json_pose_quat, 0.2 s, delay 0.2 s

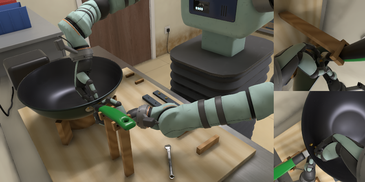R 579 -17 1017, 3 89 -46, 24 -46 -86, 0, tips 10 38 102, 18 44 104, 3 48 104. L 579 -3 1006, 34 -73 60, -46 43 78, 7, tips 16 -26 90, 19 -54 92, 6 -37 57. Base. Camera 831 484 1397, -52 -65 -56, -75 66 -7
{"right": {"position": [0.579, -0.017, 1.017], "rotation": [0.512, -0.850, -0.099, -0.074], "gripper": 0.000, "thumb": [0.010, 0.038, 0.102], "index": [0.018, 0.044, 0.104], "middle": [0.003, 0.048, 0.104]}, "left": {"position": [0.579, -0.003, 1.006], "rotation": [0.844, 0.445, 0.044, 0.296], "gripper": 0.007, "thumb": [0.016, -0.026, 0.090], "index": [0.019, -0.054, 0.092], "middle": [0.006, -0.037, 0.057]}, "base": [0.000, 0.000, 0.000]}

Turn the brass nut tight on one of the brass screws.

{"right": {"position": [0.580, -0.015, 1.016], "thumb": [0.011, 0.038, 0.102]}, "left": {"position": [0.580, -0.002, 1.004], "rotation": [0.834, 0.494, 0.191, 0.155], "thumb": [0.015, -0.026, 0.090], "index": [0.016, -0.053, 0.092], "middle": [0.006, -0.037, 0.062]}}
